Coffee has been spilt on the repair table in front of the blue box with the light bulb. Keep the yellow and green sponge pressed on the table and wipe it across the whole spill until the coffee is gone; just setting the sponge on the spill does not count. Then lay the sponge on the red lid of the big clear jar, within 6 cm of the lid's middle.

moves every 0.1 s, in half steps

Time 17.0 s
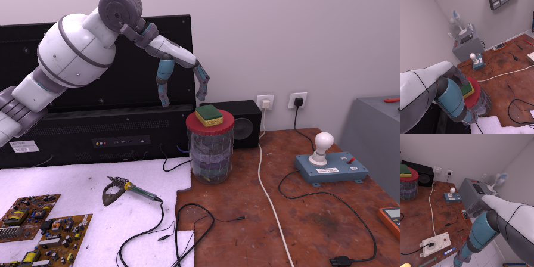C532 R552531277500600500566500575119t521486652i530630654m506630655e566534162 L486558388500600500406500467084t521494654i530390654m506390655e363562385

hold
hold
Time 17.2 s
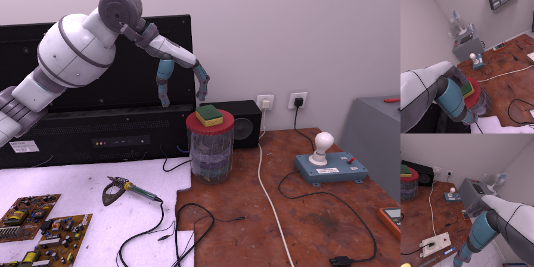C532 R552531277500600500566500575119t521486652i530630654m506630655e566534162 L486558388500600500406500467084t521494654i530390654m506390655e363562385

done
